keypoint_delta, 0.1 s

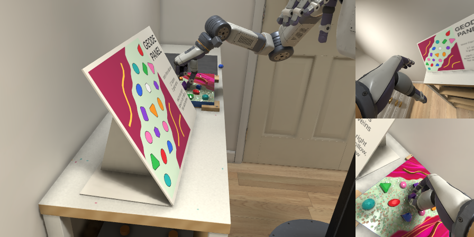R 31 363 990, -3 100 -3, -100 -3 -6, 5, tips 16 33 124, 16 61 126, 7 45 63, -10 43 56, -22 42 50. L 250 95 584, -32 94 -13, 86 34 37, 96, tips 15 12 123, 21 -106 124, 4 -106 125, -13 -107 122, -28 -104 102. Base. Camera 1257, 1 45 89, 100 -2 0

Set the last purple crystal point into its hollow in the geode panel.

R500500500495500500505501501t501506498i501494498m500499500r500499500l501499501 L500500500 B500500500
